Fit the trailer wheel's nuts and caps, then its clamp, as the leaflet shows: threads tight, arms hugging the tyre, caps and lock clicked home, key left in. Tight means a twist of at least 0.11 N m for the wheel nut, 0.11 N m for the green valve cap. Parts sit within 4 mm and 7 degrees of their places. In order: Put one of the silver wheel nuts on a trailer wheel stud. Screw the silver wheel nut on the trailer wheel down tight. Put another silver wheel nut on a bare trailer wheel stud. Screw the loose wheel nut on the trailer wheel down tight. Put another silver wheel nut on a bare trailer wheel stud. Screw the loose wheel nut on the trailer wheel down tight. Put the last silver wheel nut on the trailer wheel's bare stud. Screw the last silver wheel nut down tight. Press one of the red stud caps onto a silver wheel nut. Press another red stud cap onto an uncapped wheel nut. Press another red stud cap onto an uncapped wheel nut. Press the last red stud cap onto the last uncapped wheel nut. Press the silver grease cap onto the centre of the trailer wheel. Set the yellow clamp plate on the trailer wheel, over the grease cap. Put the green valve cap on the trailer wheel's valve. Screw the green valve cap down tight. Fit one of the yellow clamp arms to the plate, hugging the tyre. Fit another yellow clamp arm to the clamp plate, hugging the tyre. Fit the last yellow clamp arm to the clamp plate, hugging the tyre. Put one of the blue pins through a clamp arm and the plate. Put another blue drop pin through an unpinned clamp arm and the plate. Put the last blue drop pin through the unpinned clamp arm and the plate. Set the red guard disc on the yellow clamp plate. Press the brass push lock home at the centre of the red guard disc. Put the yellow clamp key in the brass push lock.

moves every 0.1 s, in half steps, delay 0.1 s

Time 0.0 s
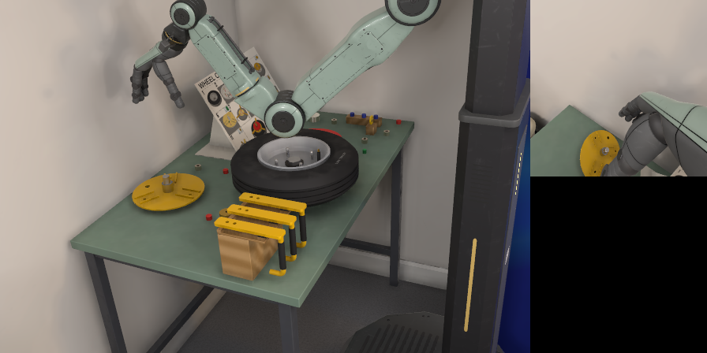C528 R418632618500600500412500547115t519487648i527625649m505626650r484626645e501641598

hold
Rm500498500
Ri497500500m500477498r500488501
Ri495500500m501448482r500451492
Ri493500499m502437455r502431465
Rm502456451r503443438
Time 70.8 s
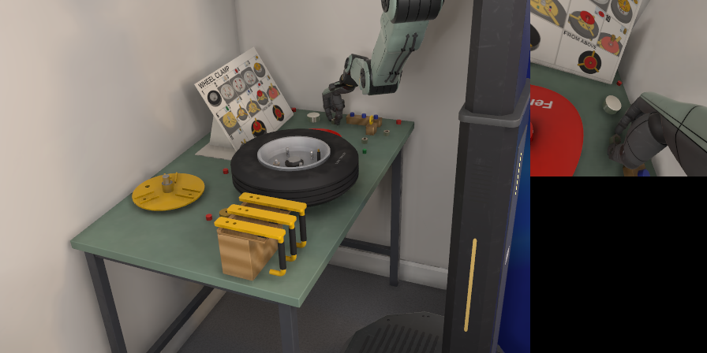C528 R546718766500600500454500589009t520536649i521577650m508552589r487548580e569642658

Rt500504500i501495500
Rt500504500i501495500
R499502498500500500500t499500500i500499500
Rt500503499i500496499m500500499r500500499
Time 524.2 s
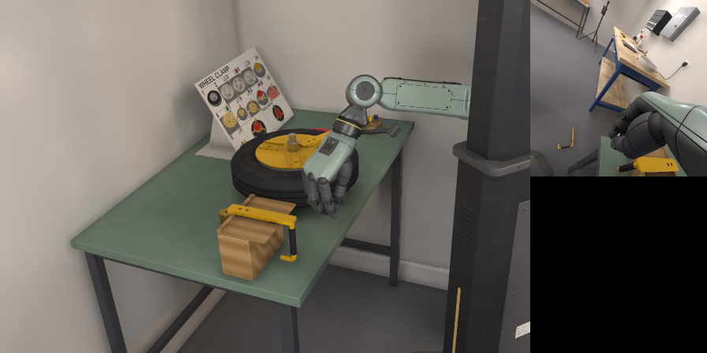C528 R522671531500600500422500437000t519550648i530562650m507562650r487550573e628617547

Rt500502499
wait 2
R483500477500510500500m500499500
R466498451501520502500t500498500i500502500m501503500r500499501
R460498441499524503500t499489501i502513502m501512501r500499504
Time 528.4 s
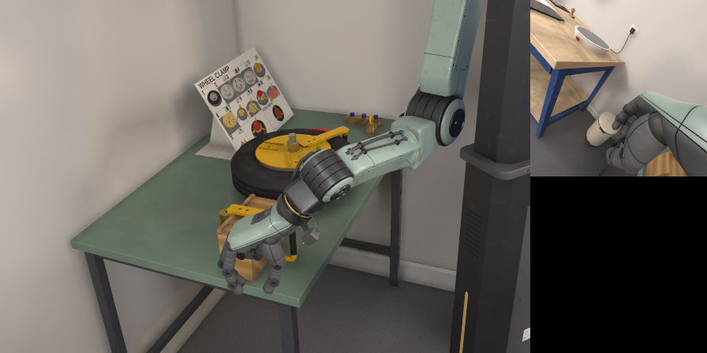C528 R480670468493600502402493520034t519529649i531583650m508583649r487548580e575620527

R484500535500504500500 B491500513
R483500538500506500500 B491500514
R482500538500506500500 B490500515
R479500542500506500500 B489500516
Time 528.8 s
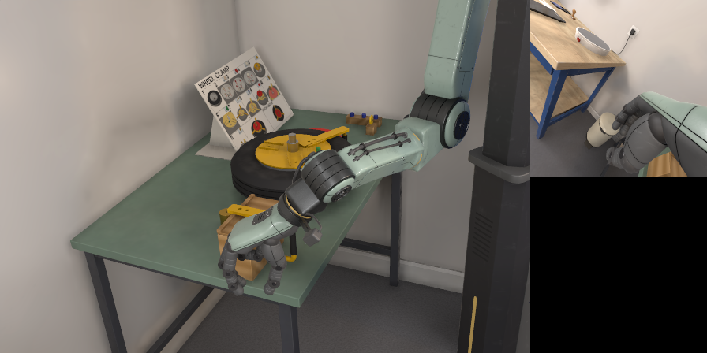C528 R480670467493600501402493519034t519529649i531583650m508583649r487548580e577620525

R478500544500506500500 B489500518
R477498547501506502500 B488500518
R476498551501506502500 B487500519
R475500554500508500500 B487500520
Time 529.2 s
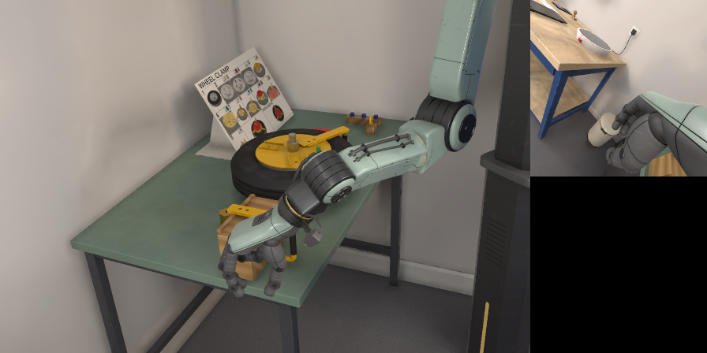C528 R480670466493600501402493518034t519529649i531583650m508583649r487548580e579621522

R473500555500508500500 B487500521
R472500557501508502500 B486500521
R469500561503508501500 B486500521
R469500561502508499500 B485500522
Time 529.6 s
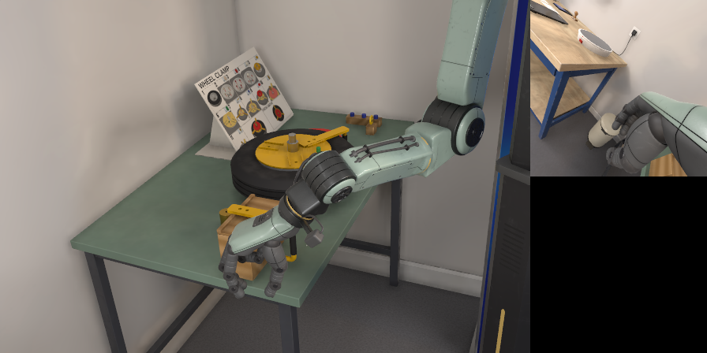C528 R481670466493600501402493518034t519529649i531583650m508583649r487548580e582621519

R469500561500508500500 B485500523
R468500563501510502500 B485500524
R467500566501510502500 B484500524
R466500569500510500500 B484500524
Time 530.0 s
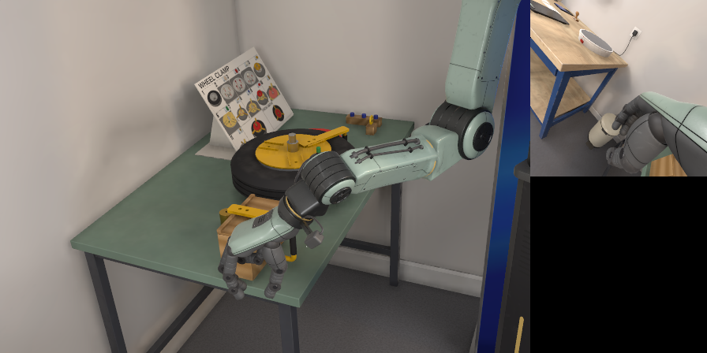C528 R480670465493600501402493518034t519529649i531583650m508583649r487548580e585621513

R466500569500510500500 B484500524
R466498569501510502500 B484499525
R466498569503510501500 B483499525
R466500569503510501500 B483499524
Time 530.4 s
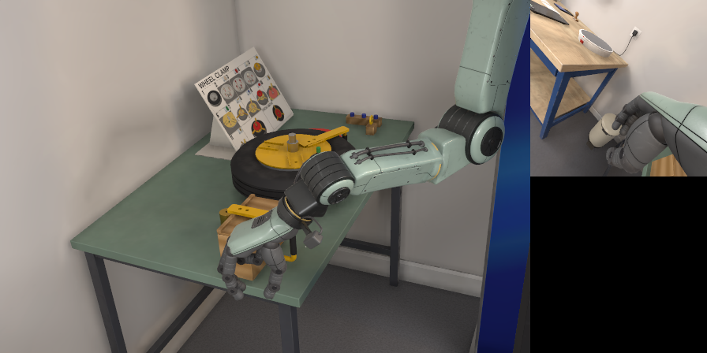C528 R480670464493600501402493517034t519529649i531583650m508583649r487548580e587621509

R465500571501510502500 B483500524
R466500573500510500500 B484499524
R466500573500510500500 B484499525
R464498570501510502500 B484499524
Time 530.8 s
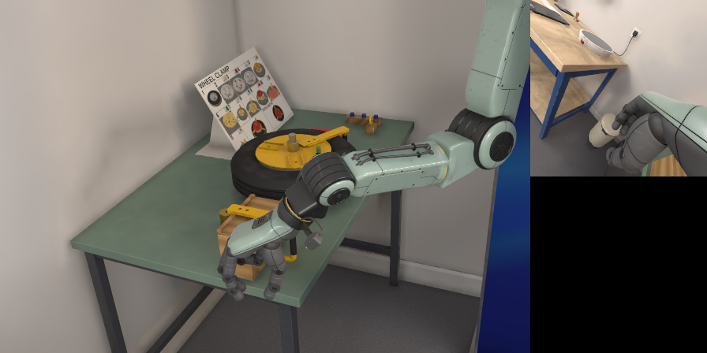C528 R480670464493600501402493517034t519529649i531583650m508583649r487548580e591621502

R464500570501510502500 B483500523
R465500571503510501500 B483500523
R467498571503510501500 B484499524
R467498566500510500500 B485499524
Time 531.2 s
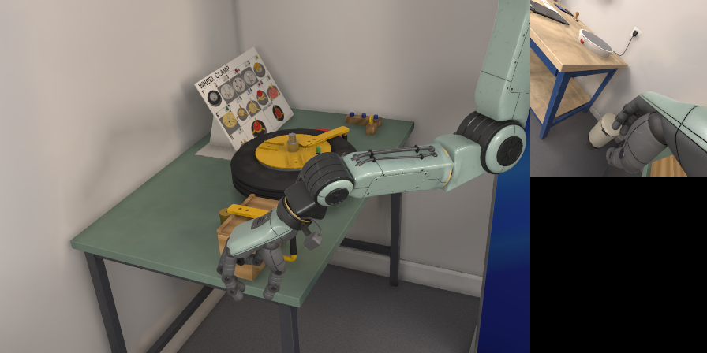C528 R480670464493600501402493517034t519529649i531583650m508583649r487548580e593621497

R467500566500510500500 B485499522
R466500569501510502500 B485500522
R468500568501510502500 B485500521
R471498565501510502500 B485500522
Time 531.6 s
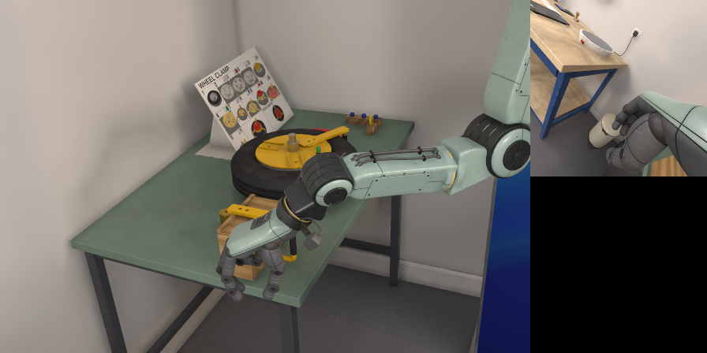C528 R480670464493600501402493518034t519529649i531583650m508583649r487548580e595620493

R471498560502508499500 B486500522
R470500558502508499500 B487500521
R469502561501510502500 B487500519
R471500560501508502500 B487500519
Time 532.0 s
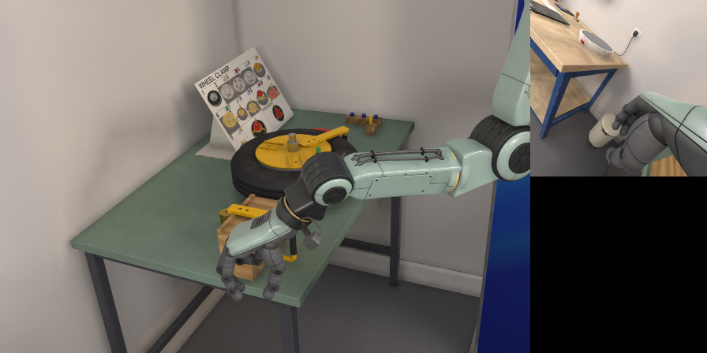C528 R480670464493600501402493517034t519529649i531583650m508583649r487548580e596620489

R476498556500508500500 B488500518
R478498551500508500500 B489500517
R478500551501508502500 B489500516
R477500549503506501500 B490500515
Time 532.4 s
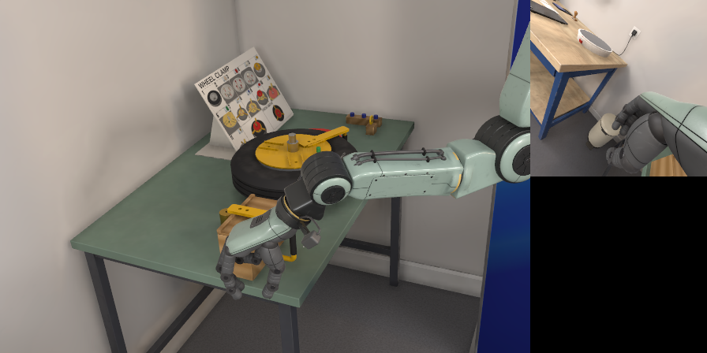C528 R479670465493600501402493518034t519529649i531583650m508583649r487548580e597619486

R478500546502506499500 B490500515
R479500544500506500500 B491500514
R484500539500506500500 B492500512
R485500537500506500500 B493500511
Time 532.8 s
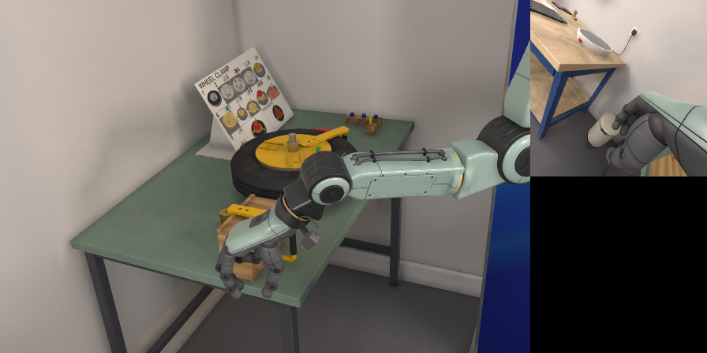C528 R479670466493600501402493518034t519529649i531583650m508583649r487548580e598618484

R485500537501506502500 B493500510
R486498532501504502500 B494500509
R488498529500504500500 B495500507
R491500525500504500500 B496500506
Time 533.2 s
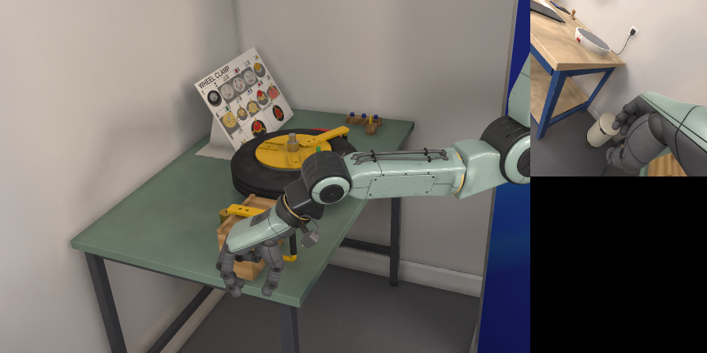C528 R479669467492600501402492519034t519529649i531583650m508583649r487548580e598617482

R494502522500504500500 B496500505
R494500518 B497500505
R495500513500502500500 B498500503
R496500510 B499500502
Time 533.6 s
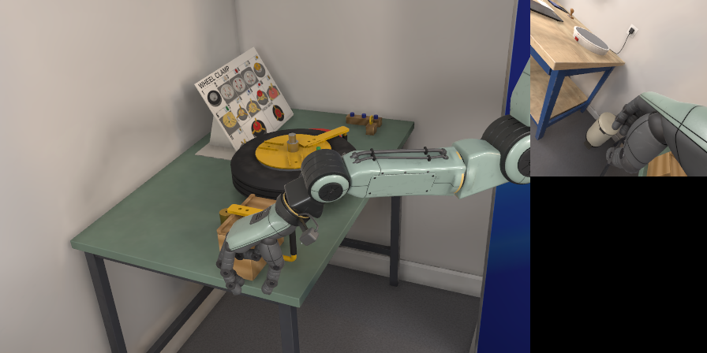C528 R479670468493600501402493520034t519529649i531583650m508583649r487548580e598617482

R498500510500502500500
R499500509
R501500506
hold
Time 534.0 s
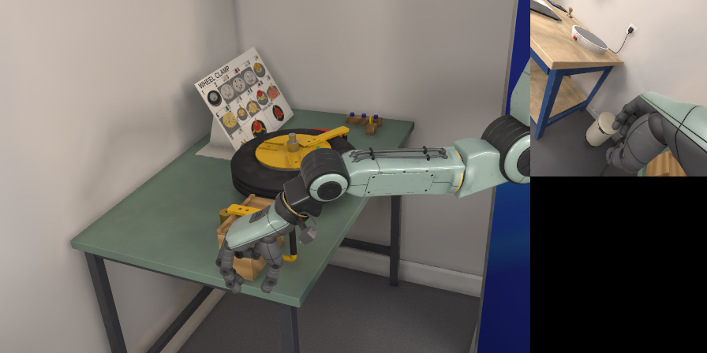C528 R479670469493600501402493521034t519529649i531583650m508583649r487548580e598617482

hold
R500500500
R500502500
R500506500e500506500
R500512500e500514500
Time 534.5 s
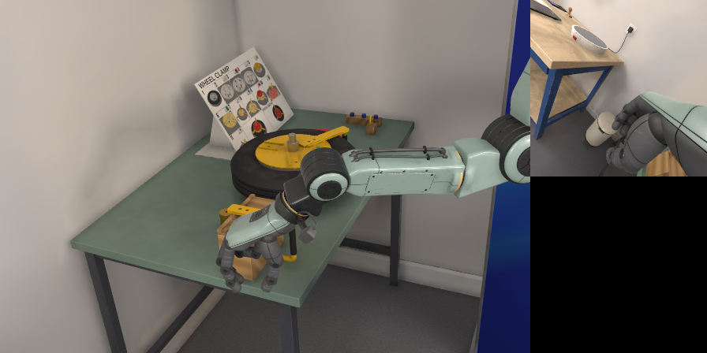C528 R479670470493600501402493521034t519529649i531583650m508583649r487548580e598617482

R500520500e500522500
R500526500e500526500
R500532500e500532500
R500536500e500538500
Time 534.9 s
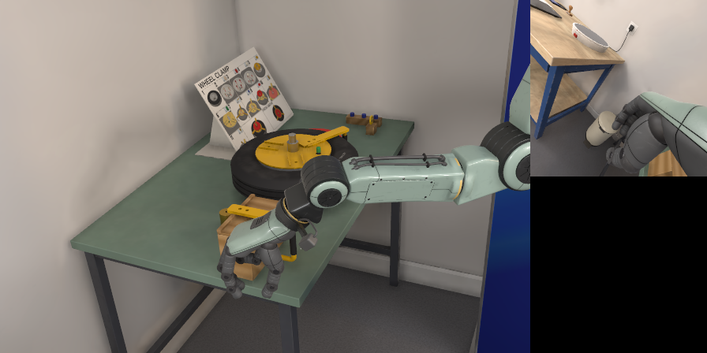C528 R479675470493600501402493521034t519529649i531583650m508583649r487548580e598623482

R500542500e500542500
R500548500e500542500
R500552500e500542500
R500546500e500542500
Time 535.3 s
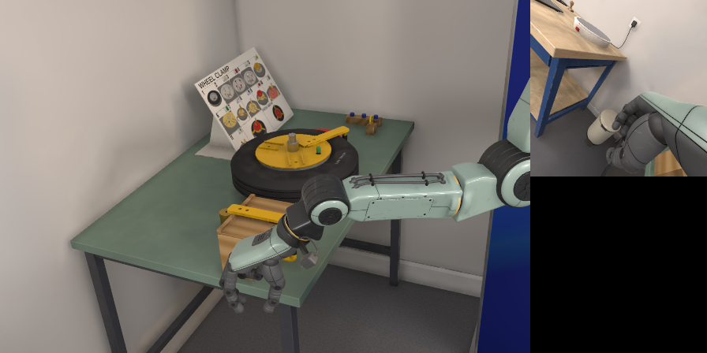C528 R479684470493600501402493521034t519529649i531583650m508583649r487548580e598630482

R500544500e500542500
R500542500e500542500
R500540500e500542500
R500538500e500542500
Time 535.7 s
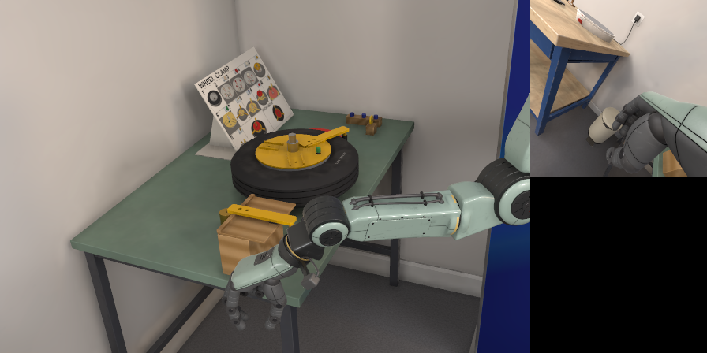C528 R479695470493600501402493521034t519529649i531583650m508583649r487548580e598642482

R500542500e500542500
R500544500e500542500
R501540502e500542500
R501540502e500542500
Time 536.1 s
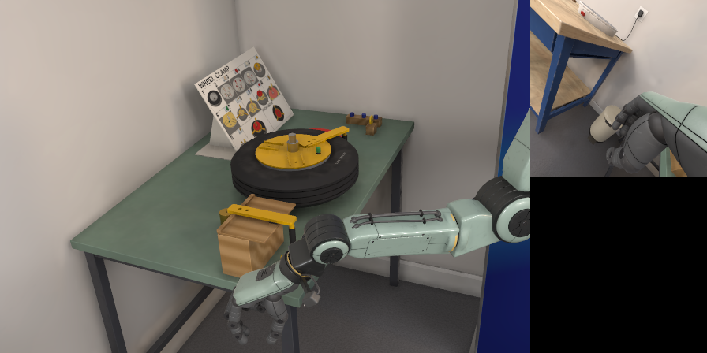C528 R479704470493600501402493521034t519529649i531583650m508583649r487548580e598651482

R502540499e500542500
R502542499e500542500
R500542500e500542500
R500544500e500542500
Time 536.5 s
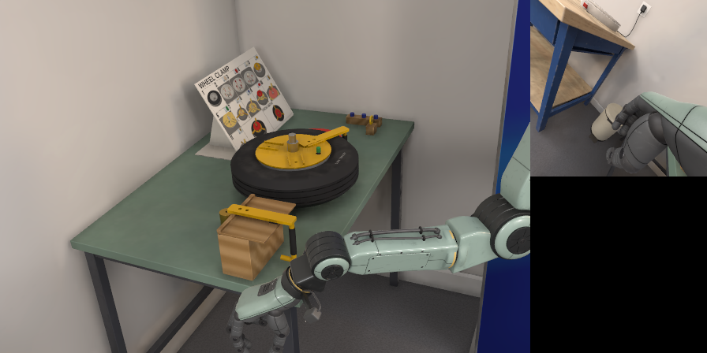C528 R479713470493600501402493521034t519529649i531583650m508583649r487548580e598660482

R500542500e500542500
R500540500e500542500
R500542500e500542500
R500540500e500542500
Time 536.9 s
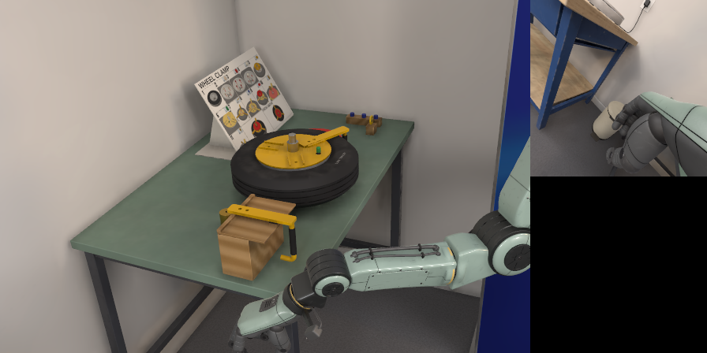C528 R479723470493600501402493521034t519529649i531583650m508583649r487548580e598670482

R500542500e500542500
R500542500e500542500
R500542500e500542500
R500540500e500542500
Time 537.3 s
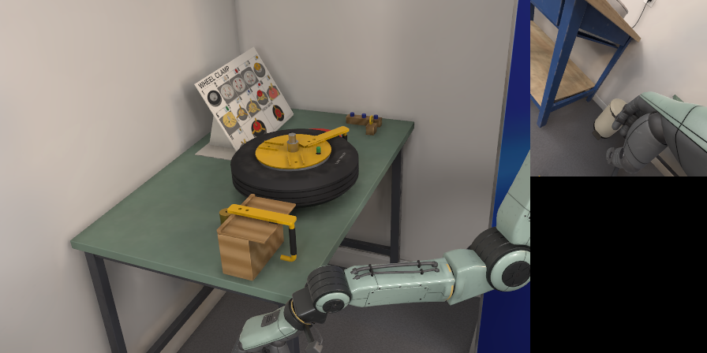C528 R479731470493600501402493521034t519529649i531583650m508583649r487548580e598677482

R500540500e500542500
R500542500e500542500
R500542500e500542500
R500542500e500542500
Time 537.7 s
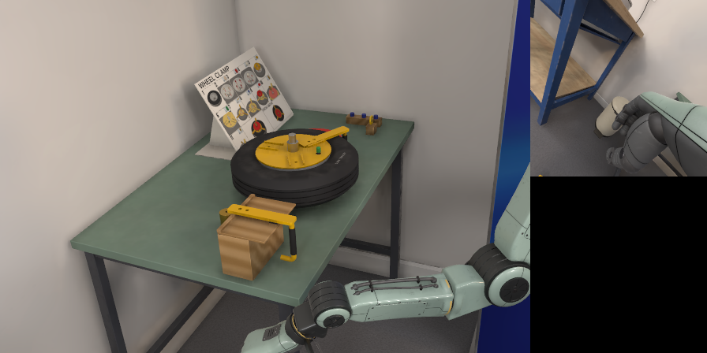C528 R479741470493600501402493521034t519529649i531583650m508583649r487548580e598688482

R500540500e500542500
R500542500e500542500
R500542500e500542500
R500540500e500542500
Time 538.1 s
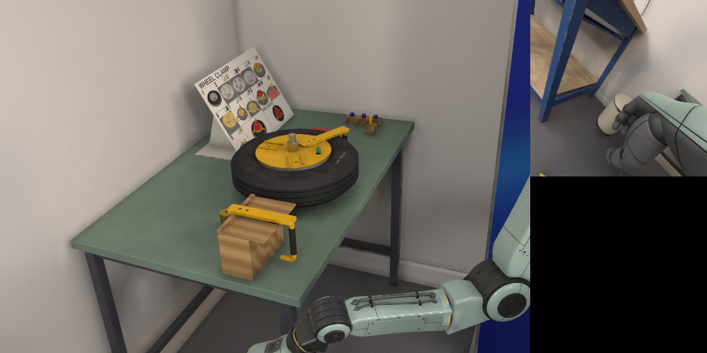C528 R479750470493600501402493521034t519529649i531583650m508583649r487548580e598695482

R500540500e500542500
R500542500e500542500
R500544500e500542500
R500542500e500542500
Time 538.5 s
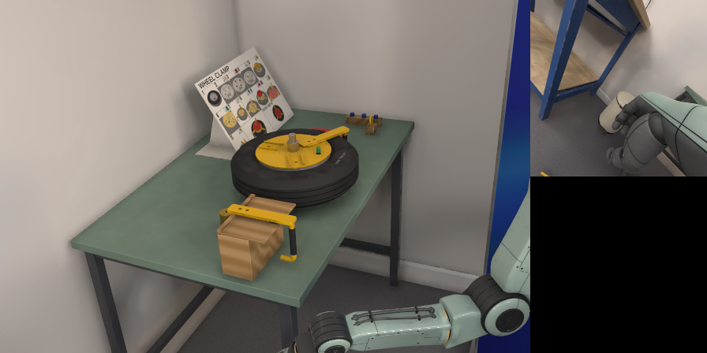C528 R479760470493600501402493521034t519529649i531583650m508583649r487548580e598707482

R500536500e500542500
R500530500e500542500
R500524500e500534500
R500518500e500522500
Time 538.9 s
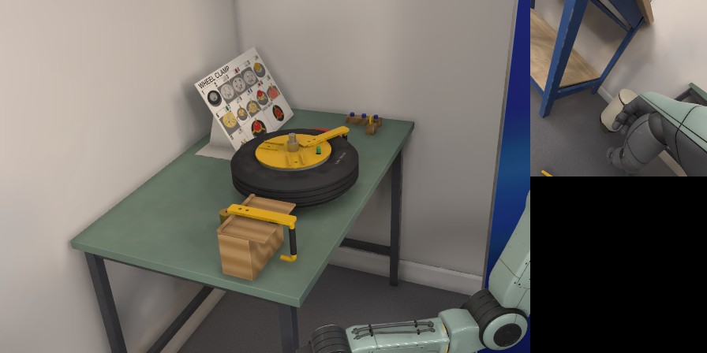C528 R479768470493600501402493521034t519529649i531583650m508583649r487548580e598716482

R500510500e500510500
hold
R500502500
hold
hold
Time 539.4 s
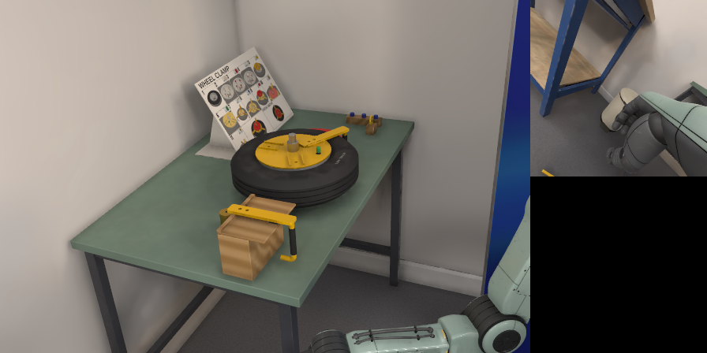C528 R479770470493600501402493521034t519529649i531583650m508583649r487548580e598717482

hold
R500502500
R500506500e500506500
R500512500e500514500
R500518500e500520500
R500524500e500526500
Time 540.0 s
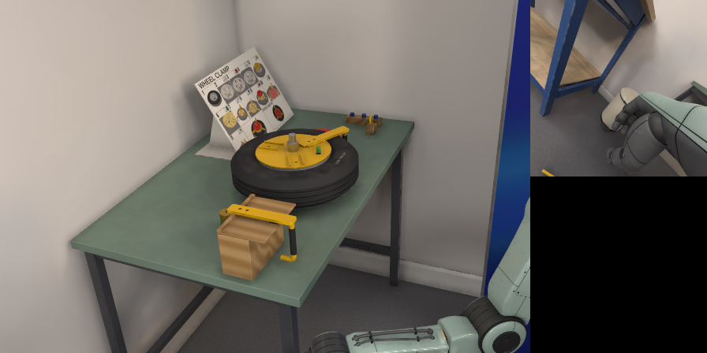C528 R479771470493600501402493521034t519529649i531583650m508583649r487548580e598719482

R500532500e500532500
R500538500e500538500
R500542500e500542500
R500546500e500542500
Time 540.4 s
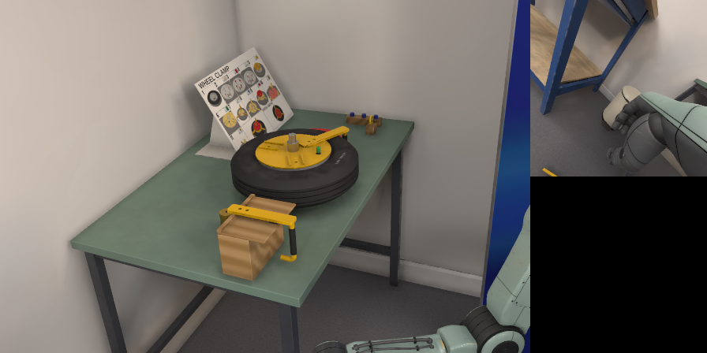C528 R479779470493600501402493521034t519529649i531583650m508583649r487548580e598727482

R500552500e500542500
R500550500e500542500
R503546501e502542499
R503542501e502540499
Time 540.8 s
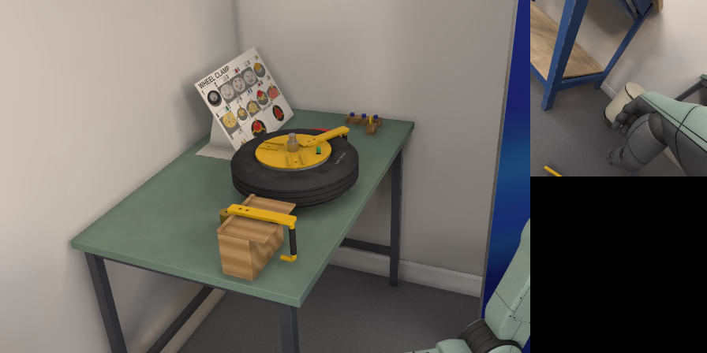C528 R479790470493600501402493521034t519529649i531583650m508583649r487548580e598737482

R500540500e500540500
R500540500e500540500
R500538500e500540500
R500540500e500540500
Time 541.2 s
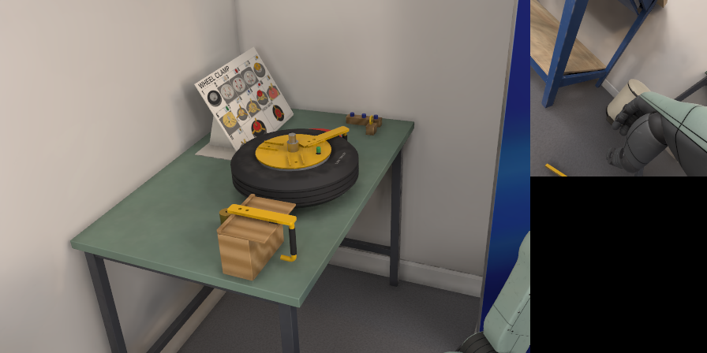C528 R479799470493600501402493521034t519529649i531583650m508583649r487548580e598745482

R500540500e500540500
R500538500e500540500
R500540500e500540500
R500540500e500540500
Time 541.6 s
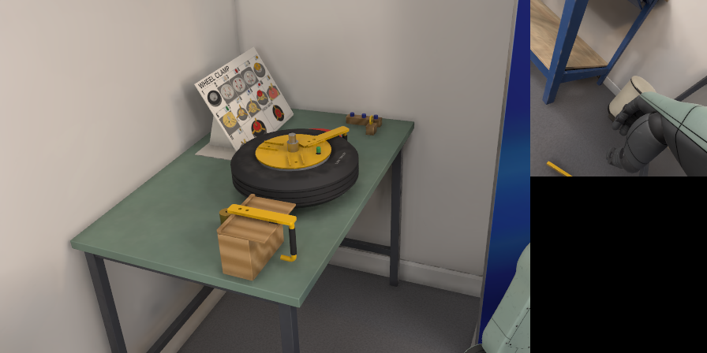C528 R479808470493600501402493521034t519529649i531583650m508583649r487548580e598754482

R500540500e500540500
R500538500e500540500
R500538500e500540500
R500538500e500540500
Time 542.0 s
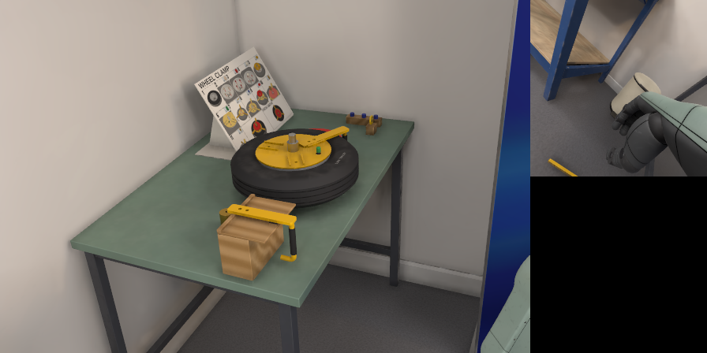C528 R479816470493600501402493521034t519529649i531583650m508583649r487548580e598761482

R500542500e500540500
R500542500e500540500
R500540500e500540500
R500538500e500540500
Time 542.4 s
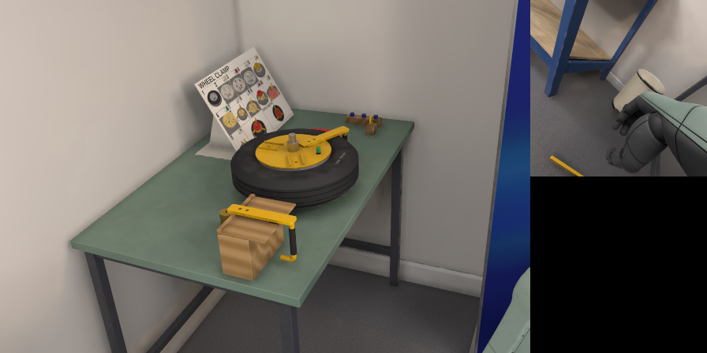C528 R479825470493600501402493521034t519529649i531583650m508583649r487548580e598770482

R500538500e500540500
R500542500e500540500
R500540500e500540500
R500538500e500540500
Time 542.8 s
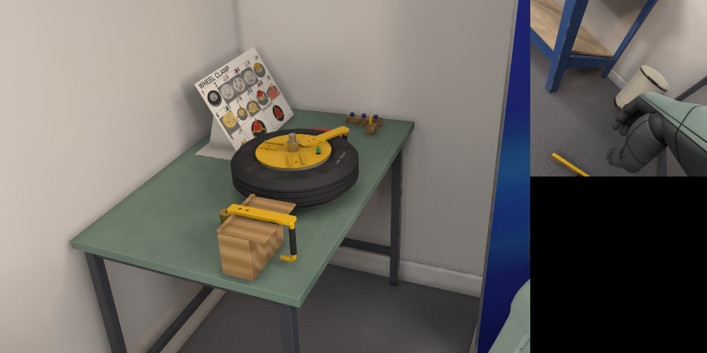C528 R479833470493600501402493521034t519529649i531583650m508583649r487548580e598779482

R500538500e500540500
R500542500e500540500
R500542500e500540500
R500540500e500540500
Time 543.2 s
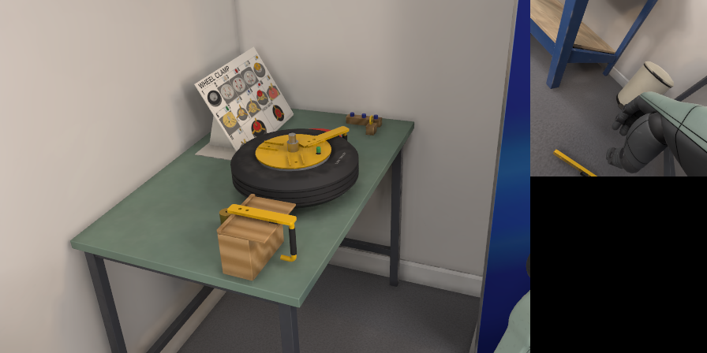C528 R479842470493600501402493521034t519529649i531583650m508583649r487548580e598788482

R500538500e500540500
R500538500e500540500
R500538500e500540500
R500538500e500540500
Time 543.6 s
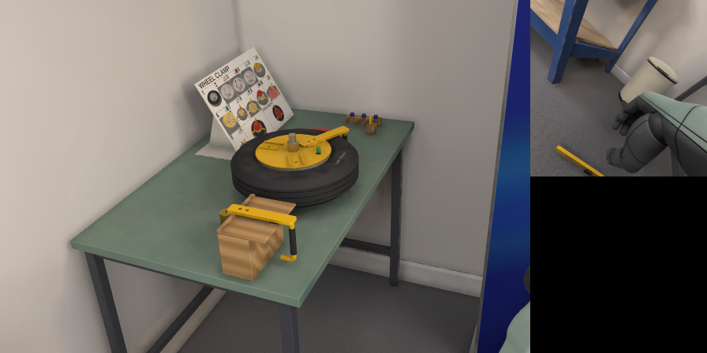C528 R479851470493600501402493521034t519529649i531583650m508583649r487548580e598796482

R500540500e500540500
R500540500e500540500
R500540500e500540500
R500538500e500540500
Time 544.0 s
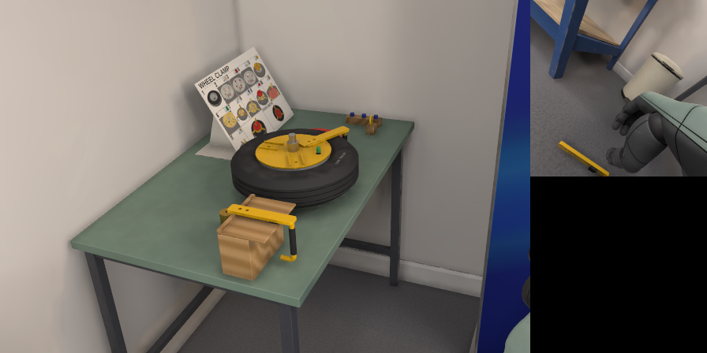C528 R479860470493600501402493521034t519529649i531583650m508583649r487548580e598805482

R500534500e500540500
R500528500e500540500
R500522500e500532500
R500516500e500520500
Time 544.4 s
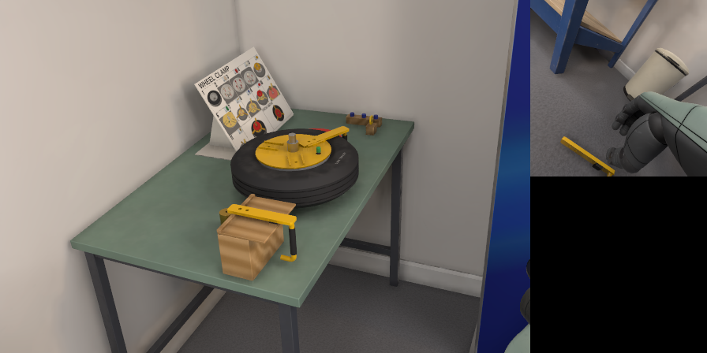C528 R479868470493600501402493521034t519529649i531583650m508583649r487548580e598816482

R500510500
hold
hold
hold
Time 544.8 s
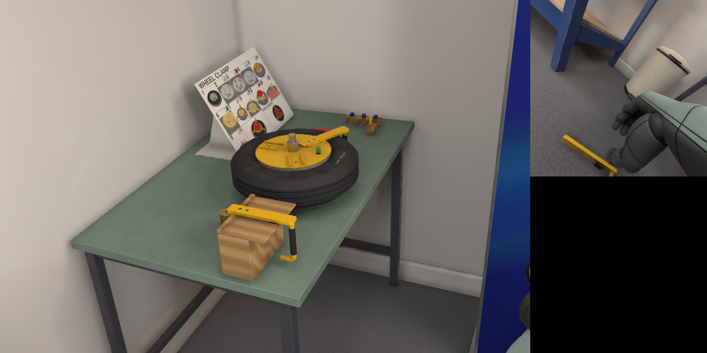C528 R479870470493600501402493521034t519529649i531583650m508583649r487548580e598817482

R503530501
R504560500
R507572501501500502500
R505570502
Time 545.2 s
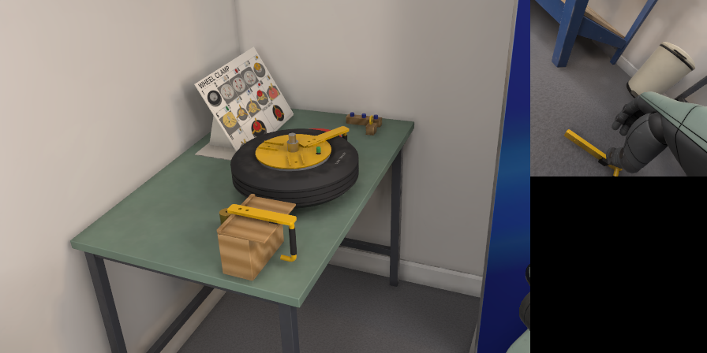C528 R479878470493600501402493521034t519529649i531583650m508583649r487548580e599817482

R505570502501500502500
R505564502
R504538500
R502512499
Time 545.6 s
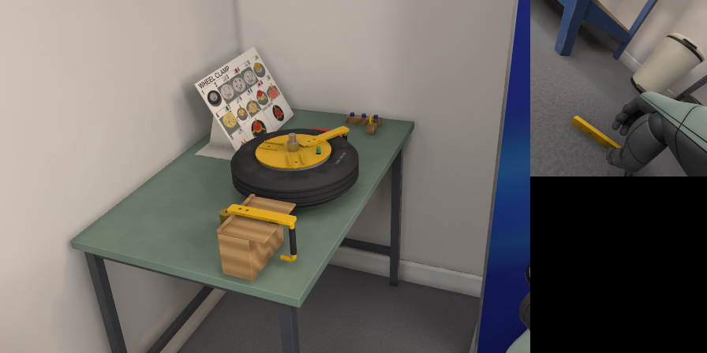C528 R481893470492600502403492521034t519529649i531583650m508583649r487548580e598816482

hold
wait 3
R498498501
hold
hold
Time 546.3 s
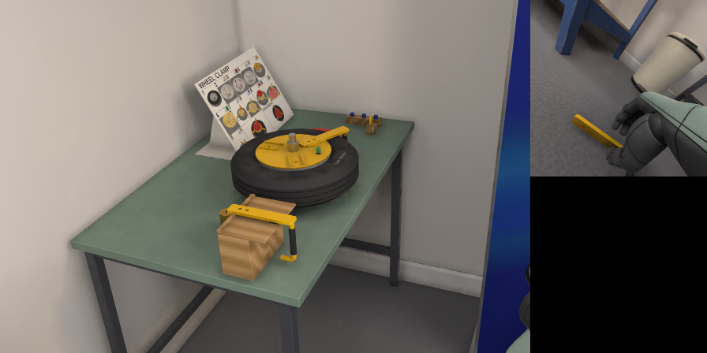C528 R480892470492600502403491521034t519529649i531583650m508583649r487548580e598817482

hold
R494510502
R489522505501500502500t500501500i500499499m500499500
R488528503
R492526501t500502500i500498500
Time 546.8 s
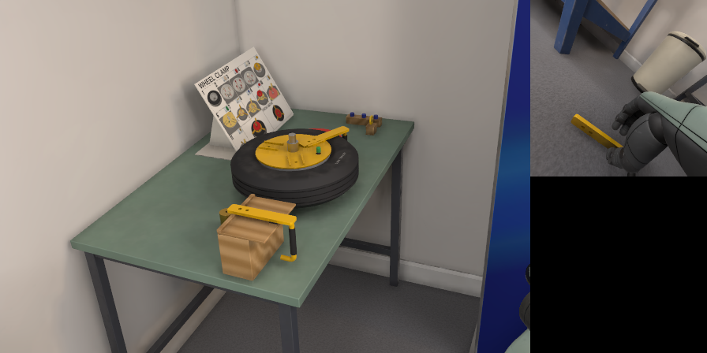C528 R479895471491600502403491521034t519530649i531582650m508583649r487548580e596816482

R494522502i500499500
R498520501t501507499i500497500m500497500r500500498
R500518500t500501500i500499500m500498500r499500500
R498514501t500504500i500498500r500500499
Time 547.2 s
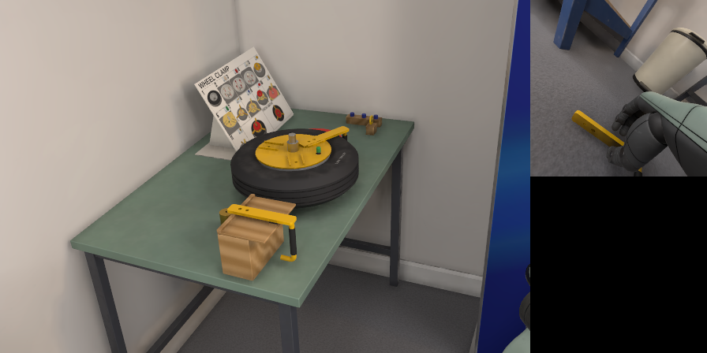C528 R478900471491600502403491521029t519533648i531580650m508581649r487548579e592814482

R498510501t500499500i500499500r500500501
R500508500t500503500i500498500m500498500
Rt500499500i500500501m500499500
Ri500501500
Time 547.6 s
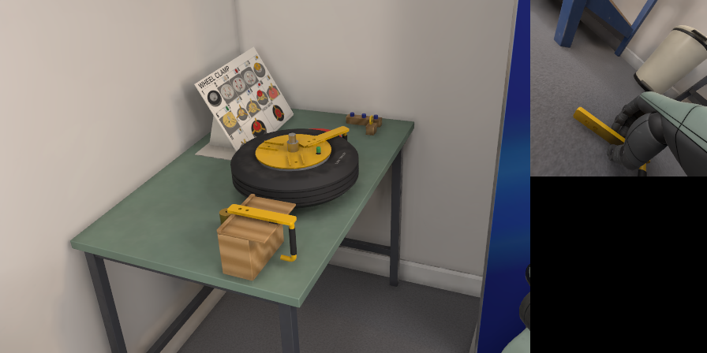C528 R478903471491600502403491521025t520535648i531578650m508580649r486548579e591814481

Rt500500501i500498500m500499501
Rt500504500i500494499m500496500
Ri500495500m500495500
Rt500505500i500495500m500495500
Rt500504500i500496500m500495500
